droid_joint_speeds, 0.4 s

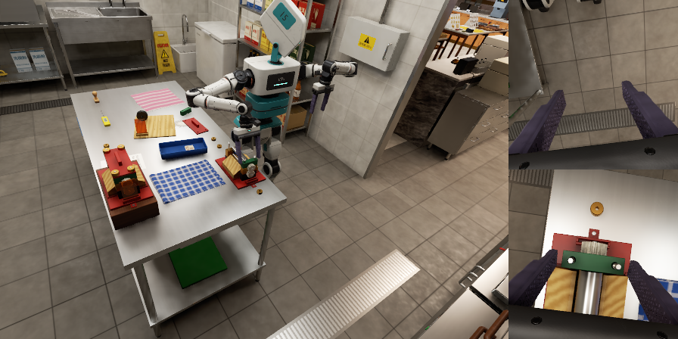R joints 59 79 -52 114 -104 82 33, 470 -401 141, 34 -1 -94, 0 -100 1, 100. L joints 108 36 -81 112 111 -103 79, 372 125 266, 0 0 -100, -1 100 0, 80. Torso joints 395. Base. Camera 1397 -1069 1005, -62 47 -63, 54 84 10

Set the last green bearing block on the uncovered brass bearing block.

[0.16, 0.30, 0.22, 0.11, 0.52, 0.31, -0.47, 0.10, 0.00, 0.00, 0.00, 0.00, 0.00, 0.00, 0.00, 0.37, 0.000, 0.000, 0.000, 0.000]
